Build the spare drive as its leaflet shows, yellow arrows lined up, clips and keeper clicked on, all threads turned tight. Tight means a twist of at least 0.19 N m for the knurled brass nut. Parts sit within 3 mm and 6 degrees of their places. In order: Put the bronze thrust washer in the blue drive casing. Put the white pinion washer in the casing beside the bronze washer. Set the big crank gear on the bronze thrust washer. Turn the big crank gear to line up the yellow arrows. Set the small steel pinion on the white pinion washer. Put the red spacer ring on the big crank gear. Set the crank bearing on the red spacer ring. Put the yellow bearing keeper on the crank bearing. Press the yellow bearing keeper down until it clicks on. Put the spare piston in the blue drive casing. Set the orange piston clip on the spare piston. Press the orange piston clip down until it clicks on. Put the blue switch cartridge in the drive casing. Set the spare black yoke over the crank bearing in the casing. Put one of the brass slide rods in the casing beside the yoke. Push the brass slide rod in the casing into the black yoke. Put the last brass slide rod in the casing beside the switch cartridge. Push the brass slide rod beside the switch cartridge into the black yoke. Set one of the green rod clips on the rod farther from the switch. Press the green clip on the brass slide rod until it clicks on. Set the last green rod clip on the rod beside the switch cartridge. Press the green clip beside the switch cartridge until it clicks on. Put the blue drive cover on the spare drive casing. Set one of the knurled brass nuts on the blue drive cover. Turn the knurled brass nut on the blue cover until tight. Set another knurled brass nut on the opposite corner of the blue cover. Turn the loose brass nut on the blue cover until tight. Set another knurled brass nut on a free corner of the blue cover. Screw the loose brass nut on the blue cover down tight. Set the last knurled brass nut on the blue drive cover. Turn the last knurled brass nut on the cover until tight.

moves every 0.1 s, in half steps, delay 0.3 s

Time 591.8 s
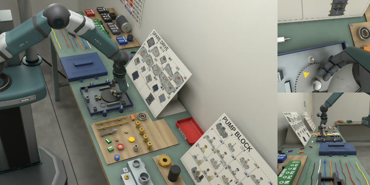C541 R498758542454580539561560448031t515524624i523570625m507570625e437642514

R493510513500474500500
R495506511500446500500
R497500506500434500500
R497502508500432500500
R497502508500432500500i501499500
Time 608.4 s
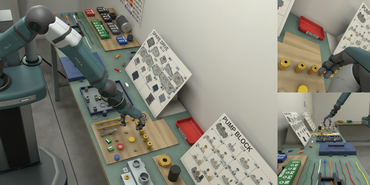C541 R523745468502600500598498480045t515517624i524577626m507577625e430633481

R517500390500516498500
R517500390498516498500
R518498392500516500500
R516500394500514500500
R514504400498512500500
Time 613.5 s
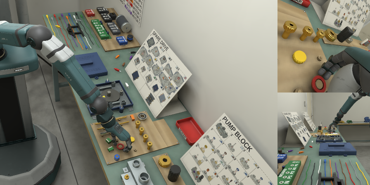C541 R512767460502600499588498452036t515520624i524572626m507572625e421663505

Rt501500500
Rt501505499i500496499m500498499
Rt501510498i499494498m499495498
Rt501512497i499493498m499494498
hold
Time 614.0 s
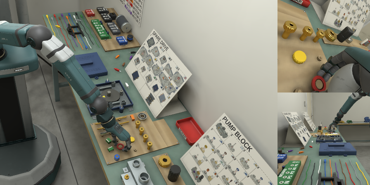C541 R512767460502600499588498452030t515523624i524568626m507568625e421663505

Rt500512498i499493499
hold
hold
hold
R500488500t501508498i499494498m500497499
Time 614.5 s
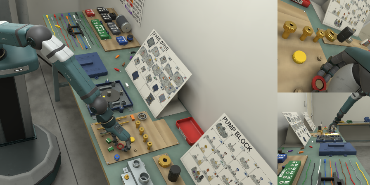C541 R512767460502600499588498452026t515525624i524567625m506566624e421663505

R498474504t501507499i500495499
R496454517500498500500t501506499m501498500
R491442535500496500500
R484448564500492500500i499496499
R478464588500490502500t500505499
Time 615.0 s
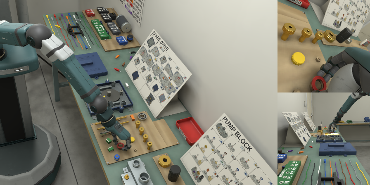C541 R512764460502600499588498452027t515524624i524567625m506566625e420661505

R476480601502488502500t500504499i499497499m500499499
R476488605502486502500
R476496607502484502500m500499500
R476498607502484502500t501508499i499496499m499498500
R474500609502484502500t502512498i499494499m499496499
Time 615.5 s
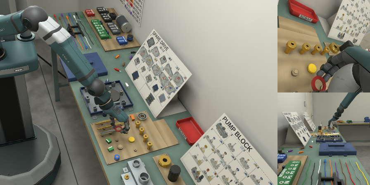C541 R507753480502600500592498460028t514523624i524567626m507567625e415643516

R474500609502484502500t502512497m500495498
R476500609502484502500i499492498
R476500607502482502500t501509498i499493498m500496499
R476502607500482500500t500507499
R476504607502482500500t500508499
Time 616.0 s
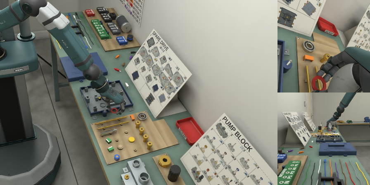C541 R500753507501600500596499474026t515525624i524567626m506566625e412635528

R478506601502482502500
R480510588502484502500i500495499m500498499
R486514564502488502500t501508498i500496499
R492514539t501507499m500499500
R498510518t501505499
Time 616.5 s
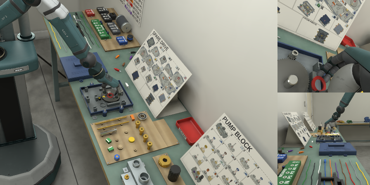C541 R494754533501600501599499489027t515524625i524566625m506566625e410632538

Rt501506499
hold
Rt501505499
Ri499496499
hold
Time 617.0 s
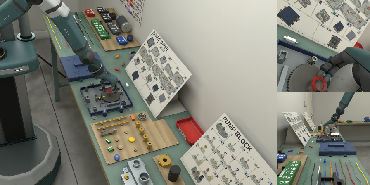C541 R493756540500600502600500493027t515524624i524566625m506566625e411633540

R500500500498496498500t501506499
R500500502494490499500t501507498m500498499
R500504502492490501500t501508498
R502506500494492501500
R502510500t501511498i499494499m500496499
R500510500t501513497i499492498m500494498
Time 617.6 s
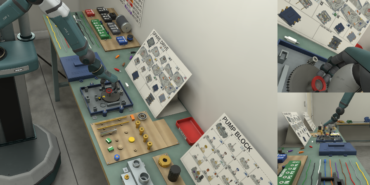C541 R493756541501600500600499496027t515524624i524567625m506566625e411633540

R498512500t501514497
R498516500t501512497
R500518500t501511498m500496499
R500516500i498493499
R500512500t501510498
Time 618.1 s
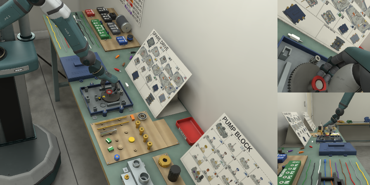C541 R493759541500600497600500500026t515525624i524566625m506566625e413634540

Ri499494499
Rt500508498i499495498m500497499
Rt500506499m500498499
Rt500504500i499496499m500499500
Rt500503500i500498500
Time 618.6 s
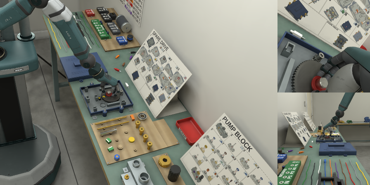C541 R493762541500600497600500500027t515524624i524567626m506566625e415637540

Rt500501500i500500501m500499500
Rt500499500i500502500m500502500
Rt500496500i500504500m500504500
Rt501494499i500508499m500508499
Rt501496500m500506500
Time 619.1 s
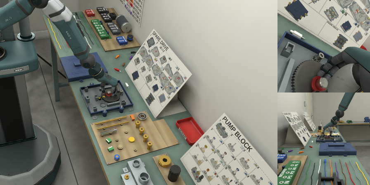C541 R493762541500600497600500500028t514523625i524567626m507566626e415636540

Rt501500500i500503500
hold
Ri500499500
hold
hold
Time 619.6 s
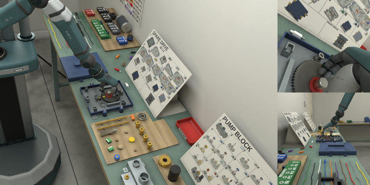C541 R493762541500600497600500500041t515519624i524575626m507574625e415636540

R500488500
R502474498
R519462484500504500500
R541458470500506500500t500494500i500506500m500506500
R566468455502510500500t500490500i500510500m500510500
R579482444502512500500i500509500
R579492444502510498500
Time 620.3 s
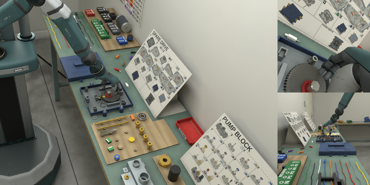C541 R497756538500600497600500498042t515518624i524575625m507576626e413634539

R571496449500508498500
R562498454500508498500
R560500454502508498500
R569504449502508498500
R579508444502508498500
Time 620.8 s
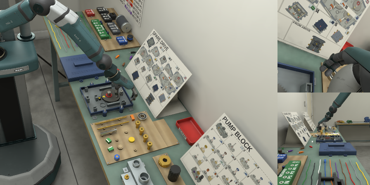C541 R516753525500600499599500489059t515510624i524584625m507584625e420644534

R577516444500508498500
R566524451500508498500
R541528468
R519526484
R506516495
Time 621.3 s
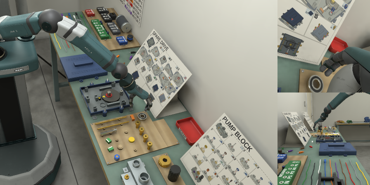C541 R533756513500600500598500482059t515510624i524584625m507584625e427657529

R502506498500500498500
hold
hold
R498506500
R498514500
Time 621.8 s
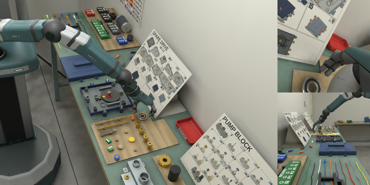C541 R537760510501600500598499481059t515510624i524584625m507584625e431667527

R500524500
R500528500
R498528500
R498520500
R500510500
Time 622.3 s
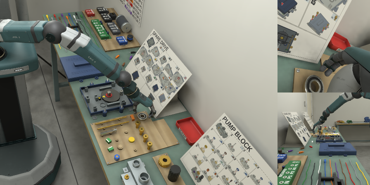C541 R537763510501600500598498481059t515510624i524584625m507584625e431669527

hold
hold
Rt500506500i500494500m500494500
Ri500489500m500490500
Rt500506500i500495500m500495500
Rt500504500i500495500m500495500
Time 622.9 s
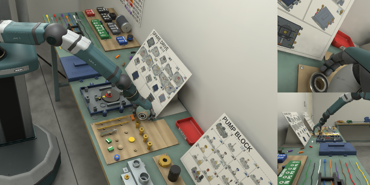C541 R537767510501600500598499481059t515510624i524584625m507584625e432672527

Rt500504500
Rt500502500i500498500m500498500
Rt500509498i500496499m500496498
Rt501516497i499492498m500493497
Rt501518497m500492498
Rt501519497i499490499m499490498
Rt501518497
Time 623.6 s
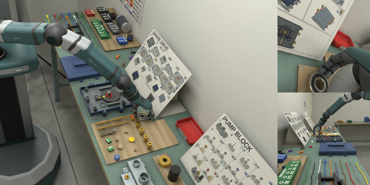C541 R537767510501600500598498481043t515517624i524575626m507575625e432672527

hold
Rt501516497i499491498m500492498
R500498500t500512498i499494498m500494498
R500488500t500510499i499495499m500495499
R496472502t500509499
R485452510t500512498i499494499
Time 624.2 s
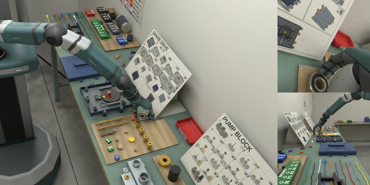C541 R537767510501600500598498481041t516518624i524574626m506574625e432672527

R470438521500498500500m500494498
R445446537500496500500
R424462550500494502500
R419480554500494502500t501513498
R423490554500494502500t501514498i500493499
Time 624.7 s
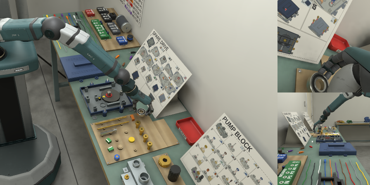C541 R534759512502600500598498481042t515517624i524574625m506574625e429662528

R432496549500494502500
R440498544500494502500
R434500547500492502500
R425500554500492504500
R421500556500492504500
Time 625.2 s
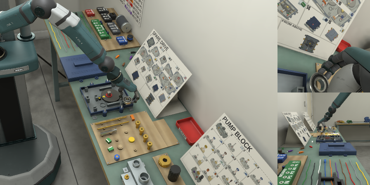C541 R515753524502600500599498487041t515517624i524574625m506574625e419643534

R427502551500492502500t500513498i499494499
R448504539500492502500
R468506525
R485504511
hold
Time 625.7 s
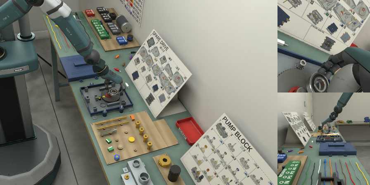C541 R495754538501600500600499494041t515517624i524574625m506574625e411632540

hold
R500498502
hold
hold
R500500500
hold
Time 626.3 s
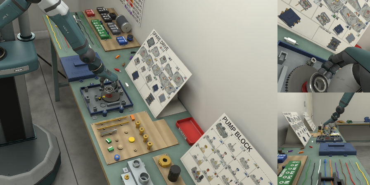C541 R493754541500600500600500496041t515517624i524574625m506574625e410631540

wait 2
R500502502
R502506502
R502510502
R500510500
R498510500
R500512500
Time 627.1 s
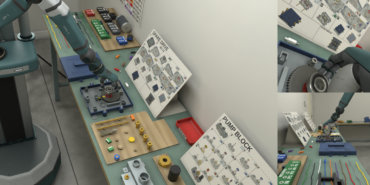C541 R493756541500600500600500496041t515517624i524574625m506574625e411632541

R500516500
R500518500
R498516500
R500514500
hold
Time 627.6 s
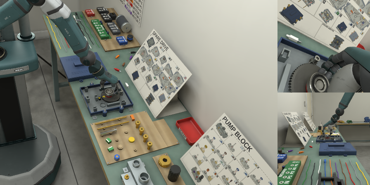C541 R493759541500600500600500496041t515517624i524574625m506574625e413634540

R500502500
hold
hold
Rt501507499i499497499m500497499
Rt501500500i500499500m500499500
Rt500498500i500502500m500502500
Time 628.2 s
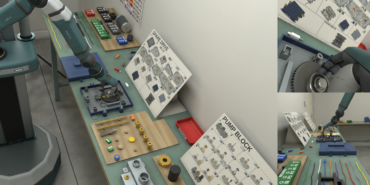C541 R493761541500600500600500496041t515517624i524574625m506574625e414636540

Rt500496500i500504500m500504500
Rt500495500i500507500m500507500
Rt500496500
Rt500499500i500503500
hold
hold
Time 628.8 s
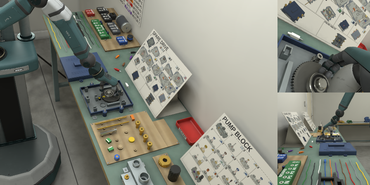C541 R493761541500600500600500496053t515512624i524580625m506580625e414636540

hold
R500492500
R500484500
R498470500
R498462500
R498466500
R500478500
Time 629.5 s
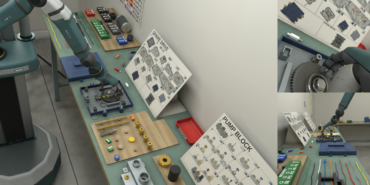C541 R493760541500600500600500496054t515512624i524581625m506582625e414635540

R500490500
hold
R500498500
hold
hold
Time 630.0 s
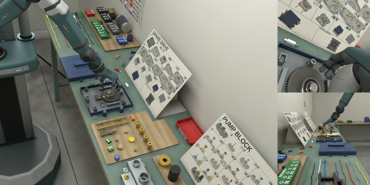C541 R493753541500600500600500496054t515512624i524581625m506582625e410631541

Rt500498500i499504501m500495498
Rt500491501i497512501m499482489
Rt500482500i495518500m499469472
Rt500480498i494516498m500470461
Rt500486498i494512497m501482464
Ri498506498m501494482
Ri498503499m501498493
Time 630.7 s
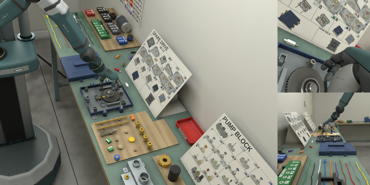C541 R493753541500600500600500496060t515502625i521594626m506561612e409631541

Rm500500496
Ri499500500
hold
R502500498t500505501i500490502
R505500487502504500500t500511501i500483499
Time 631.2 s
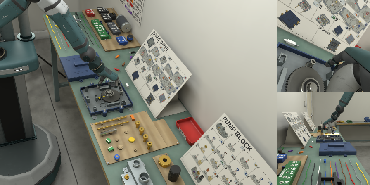C541 R493753541500600500600500496071t515488623i515606623m506543576e410631541

R512500475502508498500t500514501i500485497
R521500452504514498500t500512497i500487488
R531498429506522497500t500510491i501488484
R539498410508526497500t501512483i501489487
R543500401508528497500t500510486i500497494
